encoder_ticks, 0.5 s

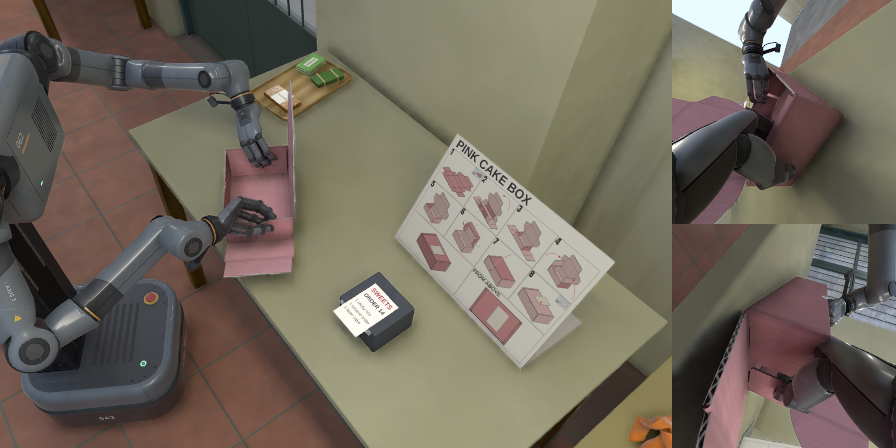R joints 5 36 -34 120 21 -29 -63, 583 -89 60, 92 0 -40, 1 100 1, 0, tips 16 36 123, 24 50 125, 6 51 124, -13 47 121. L joints 21 45 -20 109 77 -66 -68, 579 156 49, 44 -11 -89, 7 99 -9, 24, tips 17 -34 124, 26 -75 124, 6 -73 125, -15 -69 122. Torso joints 579. Base. Camera 655 -959 1107, 7 63 -77, 99 -10 0
2108,2459,1666,3410,2292,1715,1336,0,16,36,123,24,50,125,6,51,124,-13,47,121,2289,2555,1824,3290,2922,1298,1273,24,17,-34,124,26,-75,124,6,-73,125,-15,-69,122,579,0,0,2048

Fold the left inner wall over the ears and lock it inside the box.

2107,2454,1662,3393,2291,1724,1332,0,19,58,114,23,36,119,6,46,122,-13,47,121,2283,2547,1845,3268,2971,1297,1228,17,17,-41,124,26,-76,125,6,-73,124,-15,-69,122,579,0,0,2048
